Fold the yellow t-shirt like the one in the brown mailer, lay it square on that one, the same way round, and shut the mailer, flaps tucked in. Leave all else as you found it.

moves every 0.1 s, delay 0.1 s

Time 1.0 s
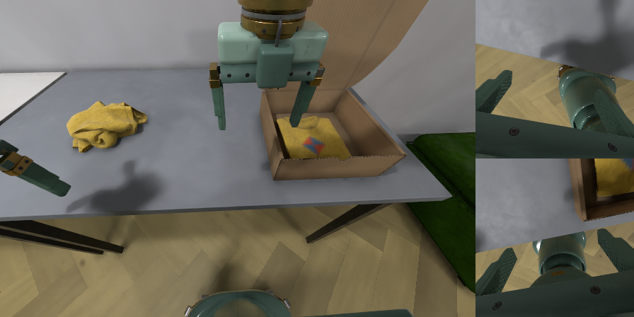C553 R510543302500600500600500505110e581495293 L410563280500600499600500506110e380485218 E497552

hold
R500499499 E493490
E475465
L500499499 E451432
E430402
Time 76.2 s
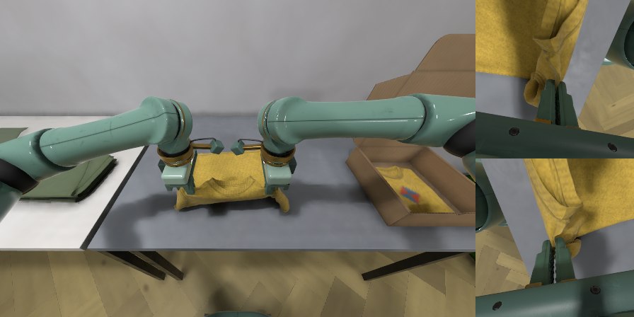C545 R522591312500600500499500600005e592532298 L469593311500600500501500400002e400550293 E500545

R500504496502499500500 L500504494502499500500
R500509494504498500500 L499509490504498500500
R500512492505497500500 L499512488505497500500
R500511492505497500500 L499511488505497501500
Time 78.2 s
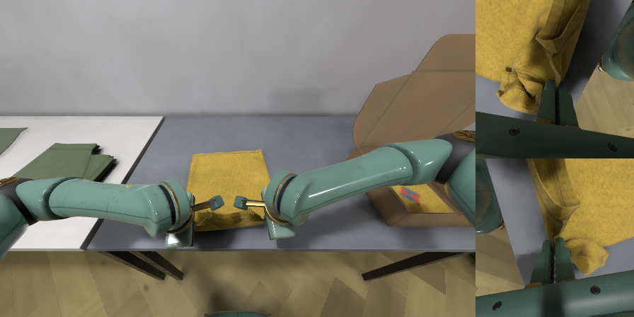C545 R522613299498597524489476596005e594548297 L469614294497597524510524403002e398566287 E500545

R500505496 L500506495
R500502498
hold
hold
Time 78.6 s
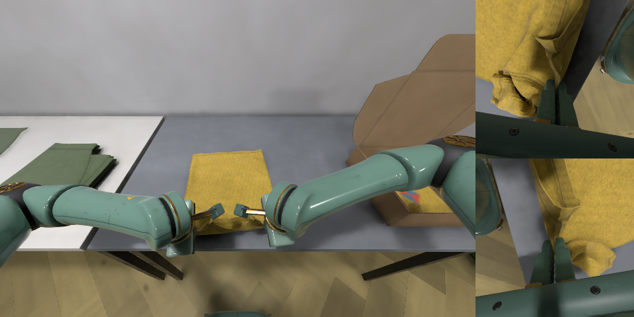C545 R522615297497597525489475596005e593549297 L469616292497597526511526404002e398568286 E500545

hold
hold
hold
R501499499
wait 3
R500505500505500501500 L499505500505500501500
R500509500509500501510 L499510500509500502512
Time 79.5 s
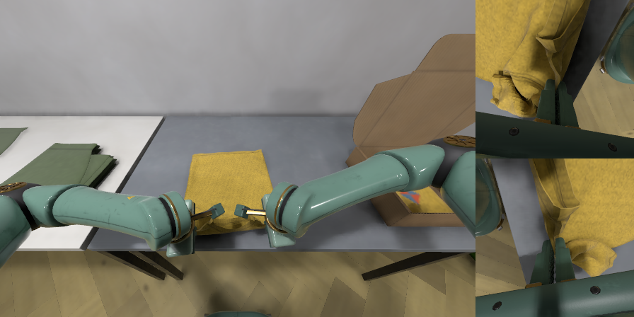C545 R523615298497596528490472595005e594550297 L469617292497596528511528405002e398569286 E500545

R500507499507500501500 L499508499507500501500
hold
R500500500501500500500
hold
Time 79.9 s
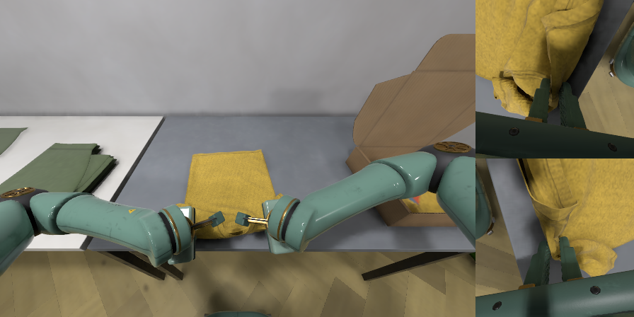C545 R523617298496594534490466594015e593552297 L468619292496594534511534407014e399571285 E500545

hold
hold
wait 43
R500499499500500500515 L500500500500500500515
hold
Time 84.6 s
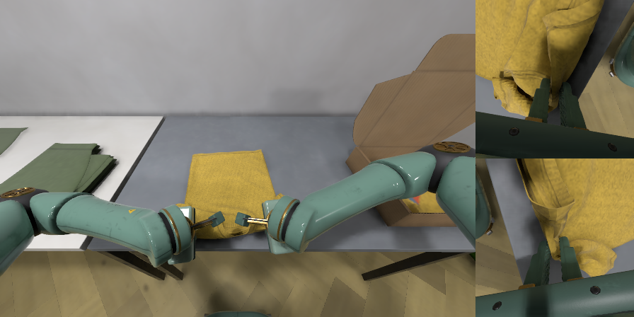C545 R523617297497594534490466593030e593552297 L468619292496594534511534406017e399571285 E500545

R500500500
R500500500
R500500500500500500514 L500499499500500500515
hold
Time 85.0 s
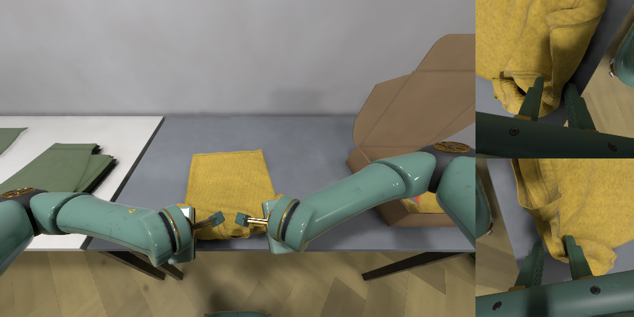C545 R523617298497594534490466593044e593552297 L468619292496594534511534406044e399571285 E500545

R501498499 L500498499
R502492497499500500500 L499492498499500500500
R503485496497500500504 L498486496497500500503
R504482495496500499500 L497484496496500500500
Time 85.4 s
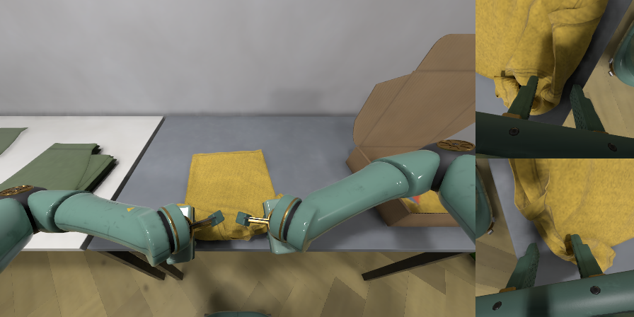C545 R523614297496595532490468594048e594550297 L468616291496595532511532406047e399568286 E500545

R504483495496500499500 L498489498
R502489497
R501495499
hold
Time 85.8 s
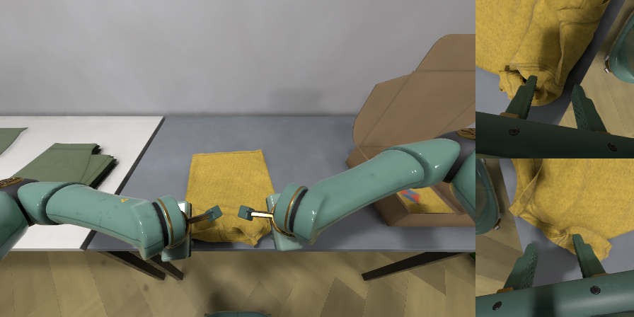C545 R524610295497596529489471595048e595545297 L467613291496595530511530405047e398565287 E500545

hold
hold
hold
hold
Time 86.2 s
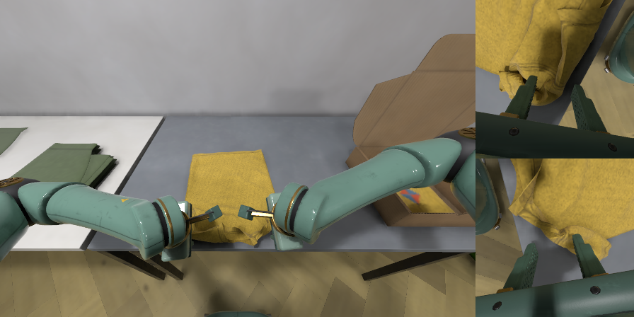C545 R525610295497596529490471595048e595545297 L467613291496595530511530405047e398565287 E500545

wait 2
R503491501494500499503 L497489501494500499504
R505483503488500499507 L494479503488500498508
R506478504486500498500 L493474504485500498500
R507477505487500498519 L492473505486500498518
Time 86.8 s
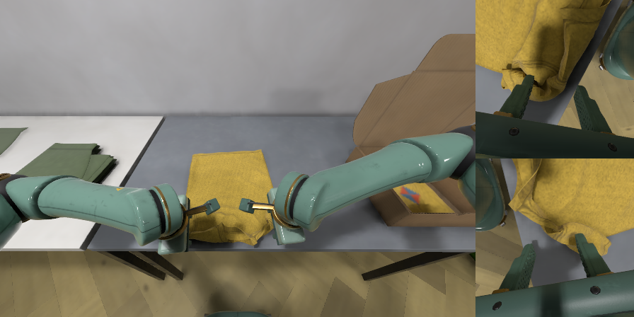C545 R526604296499599516489484598055e598540296 L465607292498599516511516402055e394559287 E500545

R516475512490500499500 L484472511490500498500e483481492
R526474519493500500518 L474472516493500499518e477483485
R531474522495500499500 L469472519495500500500
R532474523496500499518 L468472520496500500519
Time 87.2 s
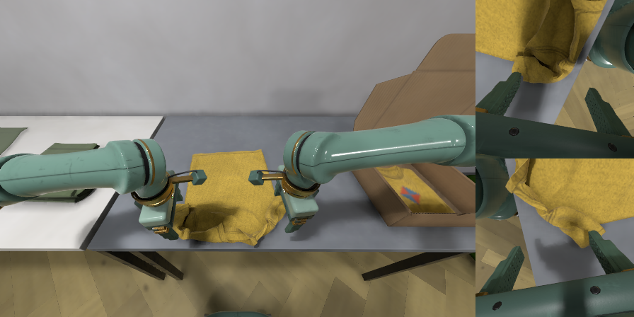C545 R535593303499600504489496599092e607533290 L456595298500600504511504401091e386550282 E500545

R532474524496500499500 L468473520497500500500
R530476522497500499500 L470474519497500500500
R519485513498500499500 L482483512498500500500
L493494504
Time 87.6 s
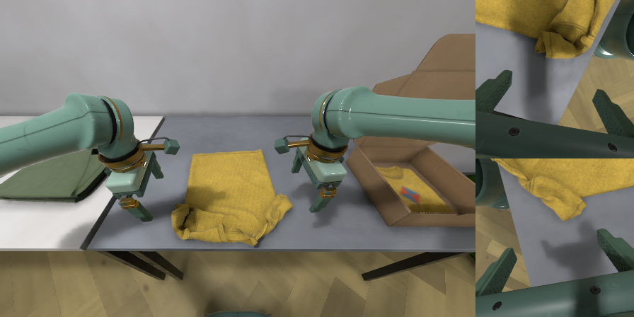C545 R547584311499600500488500599110e613529284 L445585306501600500511500401110e380544276 E500545

hold
hold
R500499500
hold
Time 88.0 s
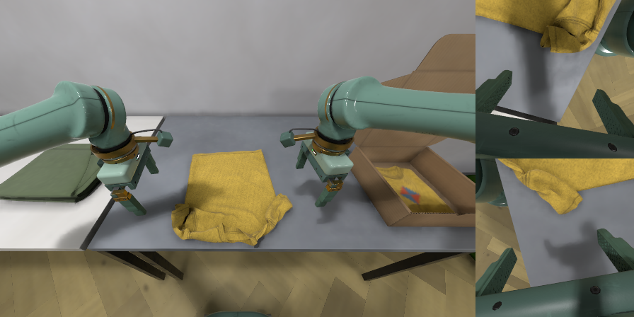C545 R547584312500600500488500599110e613529284 L444585306500600500511500401110e380544276 E500545

hold
B504501500
B510502500
B515504500
B518505500
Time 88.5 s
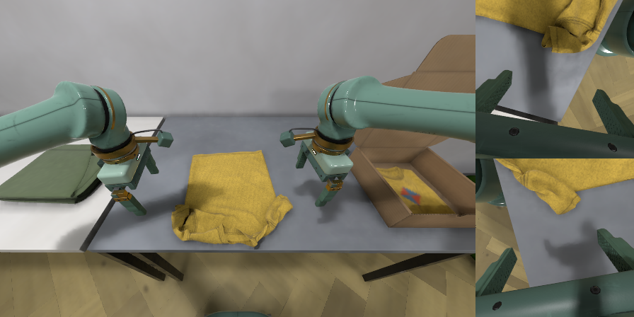C545 R547584312500600500488500599110e613529284 L444585306500600500511500401110e379544276 E500545

B521505499
B522505499
B523506500
B522506500
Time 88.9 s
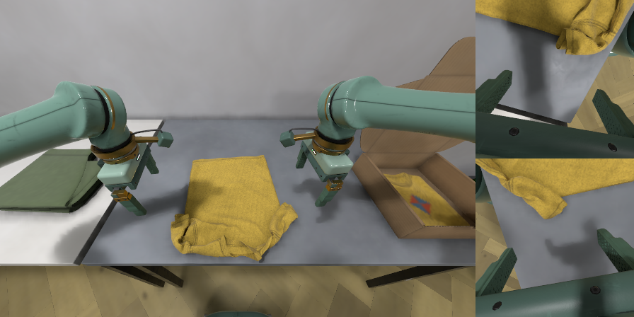C545 R547584312500600500488500599110e613529284 L444585306500600500511500401110e379544276 E500545

B519505500
B516504500
B511502499
B506501499
